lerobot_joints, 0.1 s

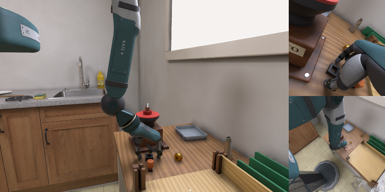R joints 10 83 109 -49 12, 481 -55 864, 4 12 -99, 94 -35 0, 34, tips 15 13 124, 15 80 125, 6 44 74. Torso joints 936. Base. Camera 271 -562 1189, 35 92 -19, 93 -36 -1
{"j1.pos": 10.4, "j2.pos": 83.0, "j3.pos": 108.8, "j4.pos": -49.3, "j5.pos": 12.4, "grip.pos": 35, "thumb_x.pos": 15.4, "thumb_y.pos": 13.5, "thumb_z.pos": 124.3, "index_x.pos": 15.0, "index_y.pos": 80.3, "index_z.pos": 124.9, "middle_x.pos": 6.4, "middle_y.pos": 43.8, "middle_z.pos": 73.8, "t1.pos": 936.1, "forward.pos": 0.0, "left.pos": 0.0, "turn_left.pos": 0.0}

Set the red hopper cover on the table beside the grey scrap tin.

{"j1.pos": 10.3, "j2.pos": 80.5, "j3.pos": 111.2, "j4.pos": -49.3, "j5.pos": 12.4, "grip.pos": 35, "thumb_x.pos": 15.4, "thumb_y.pos": 13.7, "thumb_z.pos": 124.3, "index_x.pos": 14.9, "index_y.pos": 80.0, "index_z.pos": 124.8, "middle_x.pos": 6.4, "middle_y.pos": 43.7, "middle_z.pos": 73.6, "t1.pos": 936.2, "forward.pos": -0.1, "left.pos": 0.0, "turn_left.pos": 0.0}
